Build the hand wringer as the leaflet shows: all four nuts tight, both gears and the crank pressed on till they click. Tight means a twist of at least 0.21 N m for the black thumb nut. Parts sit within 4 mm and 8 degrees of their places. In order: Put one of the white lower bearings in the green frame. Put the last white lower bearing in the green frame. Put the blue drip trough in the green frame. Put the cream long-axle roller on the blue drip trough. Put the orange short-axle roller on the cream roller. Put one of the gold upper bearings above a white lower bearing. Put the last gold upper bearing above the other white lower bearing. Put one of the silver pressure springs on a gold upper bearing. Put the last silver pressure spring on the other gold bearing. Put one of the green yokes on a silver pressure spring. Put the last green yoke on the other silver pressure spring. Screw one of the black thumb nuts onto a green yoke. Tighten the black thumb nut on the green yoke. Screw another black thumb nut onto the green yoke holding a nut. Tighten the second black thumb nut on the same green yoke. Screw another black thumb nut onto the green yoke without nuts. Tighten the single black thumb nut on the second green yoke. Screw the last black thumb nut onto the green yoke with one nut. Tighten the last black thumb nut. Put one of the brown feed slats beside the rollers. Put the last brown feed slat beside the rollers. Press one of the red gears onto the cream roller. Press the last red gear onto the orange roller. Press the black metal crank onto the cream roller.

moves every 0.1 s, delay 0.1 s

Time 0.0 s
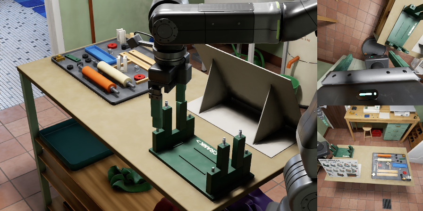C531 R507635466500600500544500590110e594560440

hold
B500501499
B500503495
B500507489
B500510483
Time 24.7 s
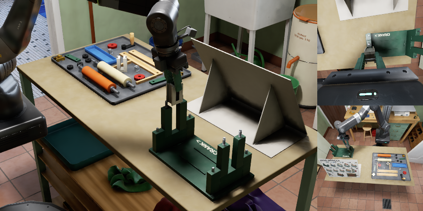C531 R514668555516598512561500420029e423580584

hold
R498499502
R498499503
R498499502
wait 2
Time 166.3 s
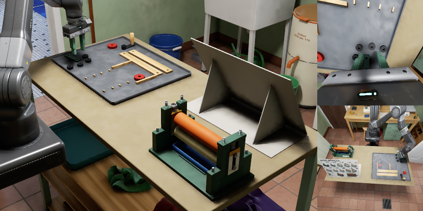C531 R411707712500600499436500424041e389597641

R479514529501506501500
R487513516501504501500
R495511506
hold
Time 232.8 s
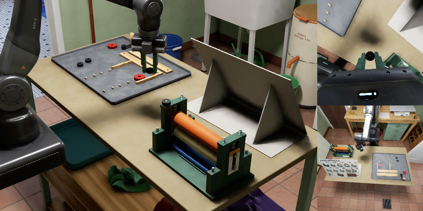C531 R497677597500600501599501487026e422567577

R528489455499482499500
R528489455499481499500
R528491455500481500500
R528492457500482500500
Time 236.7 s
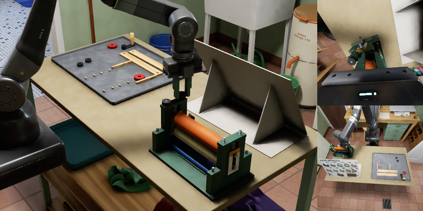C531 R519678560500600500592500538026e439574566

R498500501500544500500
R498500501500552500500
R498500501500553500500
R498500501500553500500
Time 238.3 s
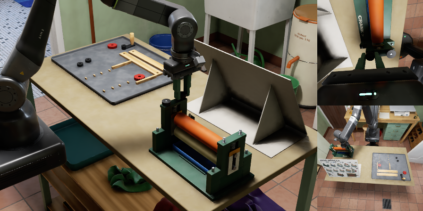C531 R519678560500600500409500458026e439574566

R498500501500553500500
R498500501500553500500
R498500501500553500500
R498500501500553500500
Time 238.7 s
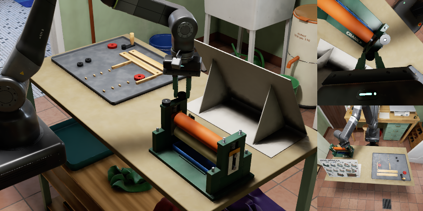C531 R519678560500600500406500535026e439574566

R498500501500553500500
R498500501500553500500
R498499501500549500500
R498499501500531500500
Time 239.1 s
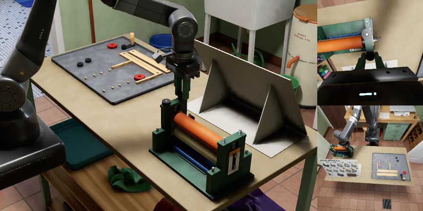C531 R519678560500600500457500591026e439574566

hold
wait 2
R498499501500500500510
R498499501500500500509
hold
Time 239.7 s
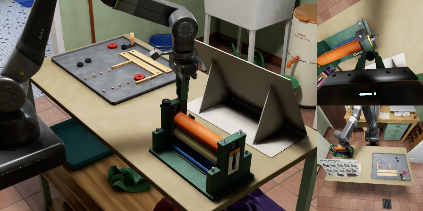C531 R519678560500600500467500594026e439574566

hold
hold
hold
R499499500500488500500
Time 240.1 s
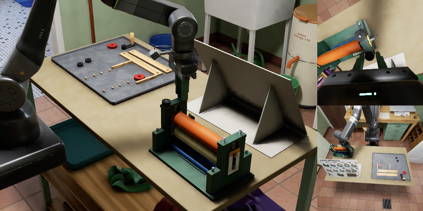C531 R519678561500600500467500594035e439574566

R499499500500468500500
R499499500500454500500
R498499500500449500500
R498499500501448500500
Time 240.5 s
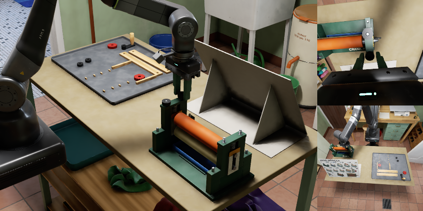C531 R519678560500600500425500566035e439574566

R499499500501448500500
R499499500500448500500
R498499500500448500500
R498499500500448500500
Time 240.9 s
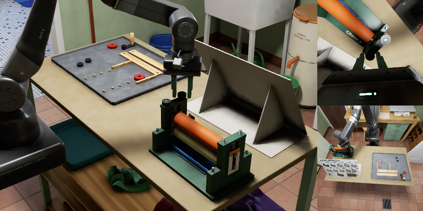C531 R519678560500600500401500484035e439574566

R499499500500449500500
R499499500500449500500
R498499500500448500500
R498499500500448500500
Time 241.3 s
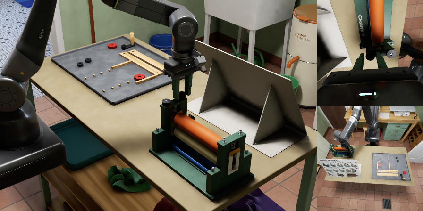C531 R519678560500600500434500425035e439574566

R499499500500449500500
R499499500501449500500
R498499500501448500500
R498499500500448500500
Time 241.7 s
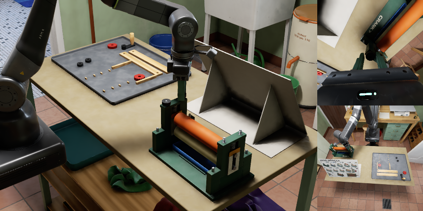C531 R519678560500600501515501401035e439574566

R499499500500448499500
R499499500500448499500
R498499500500449500500
R498499501500449500500
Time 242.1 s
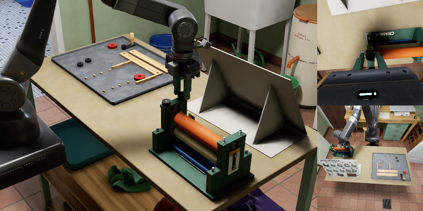C531 R519678560500600500574500433035e439574566

R499499500500448500500
R499498500500448500500
R499499500500449499500
R498499500500449499500
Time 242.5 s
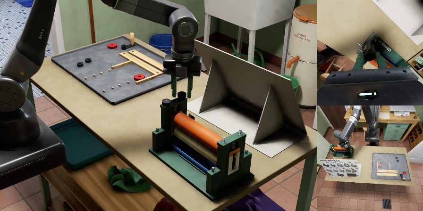C531 R519678560500600500600500505035e439574566

R498499500500448500500
R499499500500448500500
R499499500500448500500
R498499500500448500500
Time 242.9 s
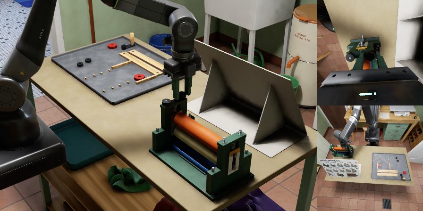C531 R519678560500600500568500574035e439574566

R498499500500449499500
R499499500500460499500
R499498500500481500500
hold
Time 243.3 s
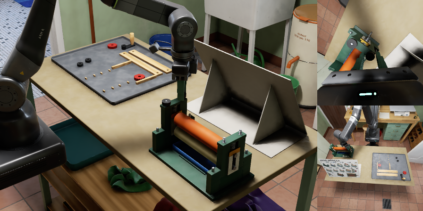C531 R519678560500600500510500600035e439574566

R498499500500500500500
R498499500500500500465
hold
hold
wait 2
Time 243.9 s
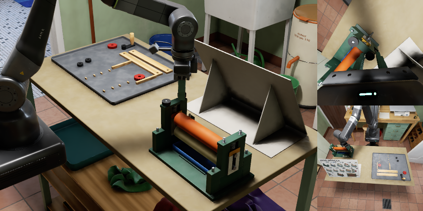C531 R519678560500600500509500600027e439574566

hold
R499500501500512500500
R499500501500532500500
R499500501500546499500
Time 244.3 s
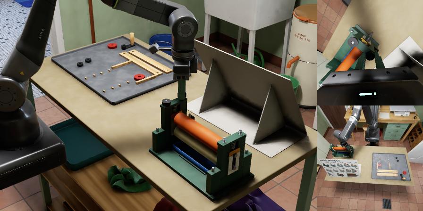C531 R519678560500600500522500598026e439574566

R499500500500551499500
R499500500500552500500
R499500500500552500500
R499500500500552500500
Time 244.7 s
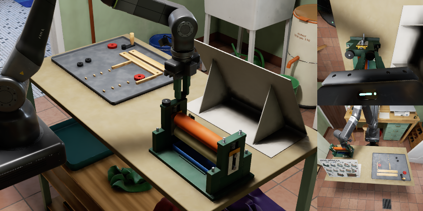C531 R519678560500600500583500555026e439574566

R498500500500552500500
R498500500500551500500
R498500500500551500500
R498500500500552500500
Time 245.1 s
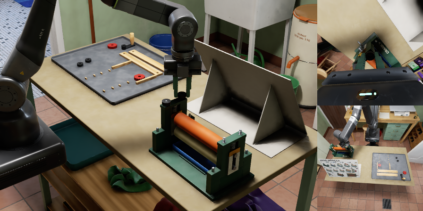C531 R519678560500600500598500481026e439574566

R498500500500552500500
R498500500500552500500
R498500500500552500500
R498500500500551500500
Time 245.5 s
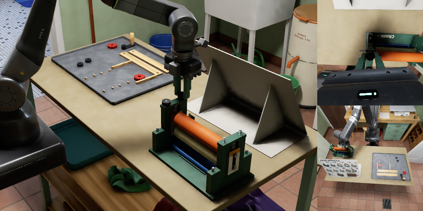C531 R519678560500600500556500417026e439574566

R498500500500551500500
R498500500500552500500
R498500500500552500500
R498500501500552500500
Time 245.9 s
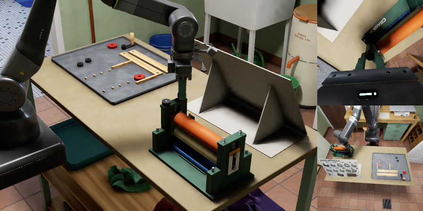C531 R519678560500600500481500402026e439574566

R498500501500552500500
R498500501500551500500
R498500501500551500500
R498500501500552500500
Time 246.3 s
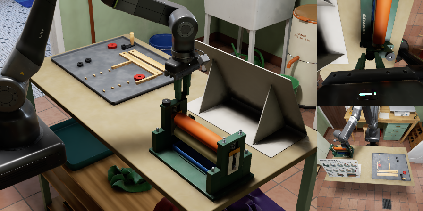C531 R519678560500600500418500443026e439574566

R498500501500552500500
R498500501500552500500
R498500501500552500500
R498500501500551500500
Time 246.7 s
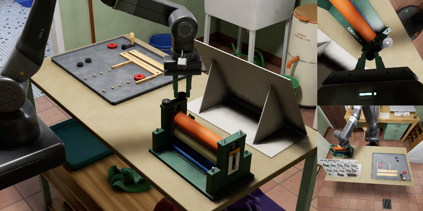C531 R519678560500600500402500518026e439574566

R498500501500551500500
R498500501500552500500
R499500501500552500500
R499500501500540500500
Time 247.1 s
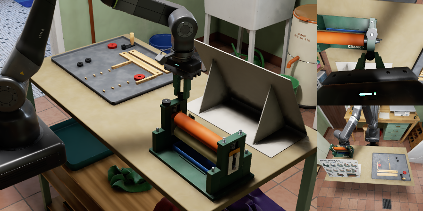C531 R519678560500600500442500582026e439574566

R499500501500519500500
hold
hold
R499500501501500500510
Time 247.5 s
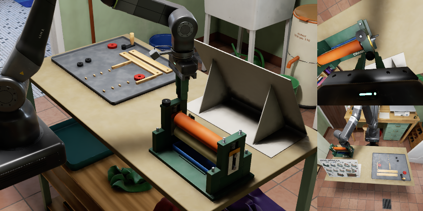C531 R519678560500600499466501594026e439574566

R499500501501500500509
hold
hold
hold
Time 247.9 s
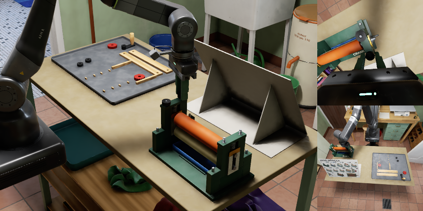C531 R519678560500600500466500594035e439574566

hold
R498498500500496500500
R498498500500478500500
R499499500500459500500
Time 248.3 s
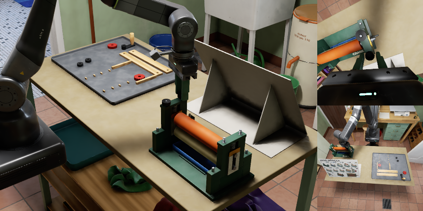C531 R519678560500600500453500588035e439574566

R499499500500451500500
R498499500500449500500
R498499500500448500500
R499499500500448500500
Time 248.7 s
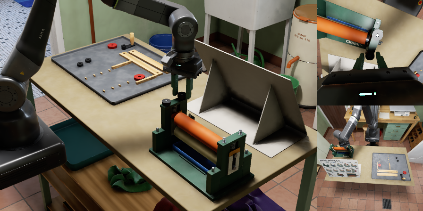C531 R519678560500600500405500532035e439574566

R499499500500448500500
R498500500500449500500
R498499500500449500500
R499499500501448500500
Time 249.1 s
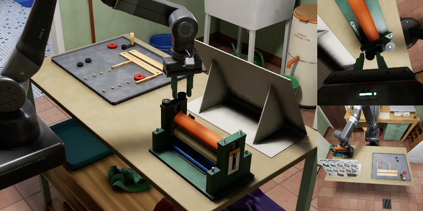C531 R519678560500600500410500456035e439574566

R499499500501448500500
R498499500500449500500
R498499500500449500500
R499499500500448500500
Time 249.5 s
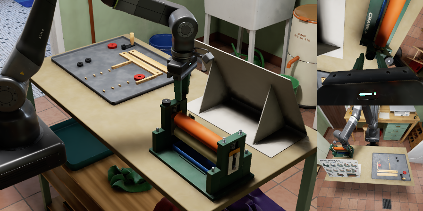C531 R519678560500600500467500406035e439574566

R499499500500448499500
R498499500500448499500
R498499500500449500500
R499499500500449500500
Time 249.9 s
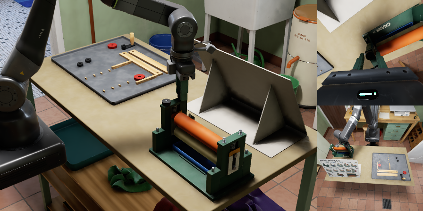C531 R519678560500600500543500410035e439574566

R499500501500448500500
R498499500500448500500
R498499500500448500500
R499499500500449500500
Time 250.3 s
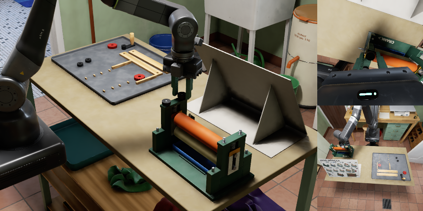C531 R519678560500600500594500467035e439574566

R499499500500449499500
R499499500500448499500
R498499500500448500500
R498499501500449500500
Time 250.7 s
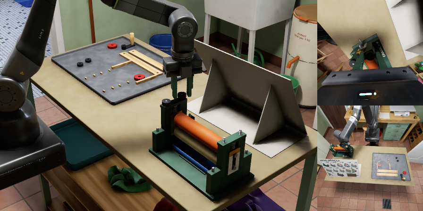C531 R519678560500600500590500543035e439574566

R499499500500449500500
R499499500500448500500
R499499500500448500500
R498499500500452499500
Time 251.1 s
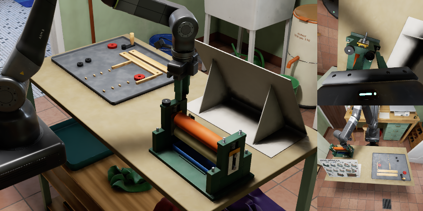C531 R519678560499600500534500594035e439574566

R498499500500470499500
hold
R499499500500499500500
R499499500500500500465
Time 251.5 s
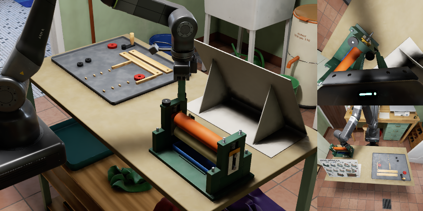C531 R519678560500600500508500600035e439574566

hold
hold
hold
hold
hold
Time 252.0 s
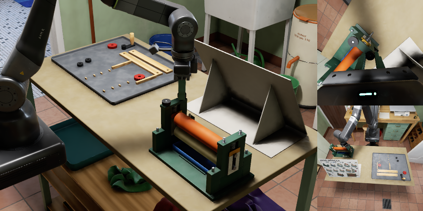C531 R519678560500600500508500600026e439574566

R498500501500504500500
R498500501500522500500
R498500501500541500500
R498500500500550500500
R498500500500551500500
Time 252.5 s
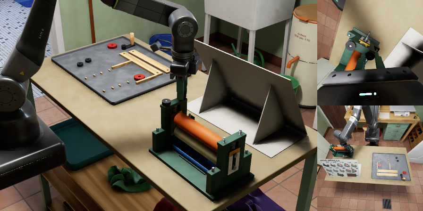C531 R519678560500600500548500588026e439574566

R498500500500552500500
R498500501500552500500
R498500501500551500500
R498500501500551500500
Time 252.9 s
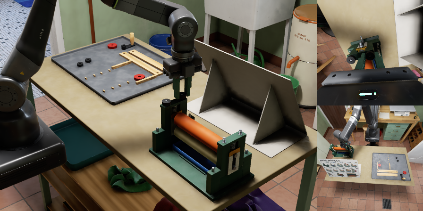C531 R519678560500600500596500529026e439574566

R498500501500552500500
R498500500500552500500
R498500500500552500500
R498500501500552500500
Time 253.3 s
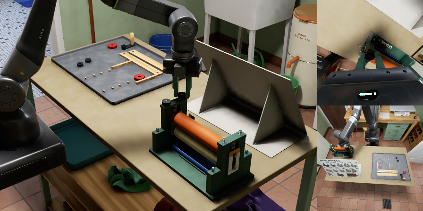C531 R519678560500600500588500453026e439574566

R498500501500552500500
R498500501500551500500
R498500501500551500500
R498500501500552500500
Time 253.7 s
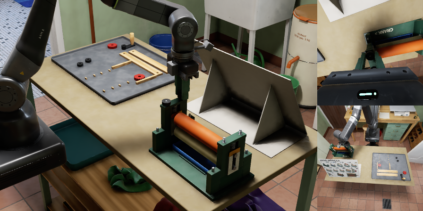C531 R519678560500600500530500405026e439574566

R498500500500552500500
R498500500500552500500
R498500501500552500500
R498500501500551500500
